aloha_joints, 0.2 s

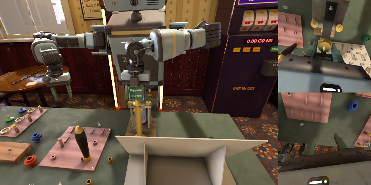R joints 129 73 -113 119 -88 82 25, 405 -367 971, 1 0 -100, 34 -94 0, 60. L joints 121 18 -98 93 100 -85 69, 485 45 1017, 0 0 -100, 7 100 0, 47. Torso joints 454. Base. Camera 1042 137 1346, -87 -13 -47, -12 99 -5
[2.120, 0.322, -1.716, 1.617, 1.746, -1.479, 1.201, 0.43, 2.247, 1.274, -1.973, 2.085, -1.543, 1.434, 0.441, 0.55, 0.454, 0.000, 0.000, 0.000]

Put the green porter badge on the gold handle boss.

[2.120, 0.323, -1.715, 1.618, 1.746, -1.480, 1.203, 0.46, 2.211, 1.096, -1.931, 1.959, -1.497, 1.415, 0.241, 0.55, 0.454, 0.000, 0.000, 0.000]
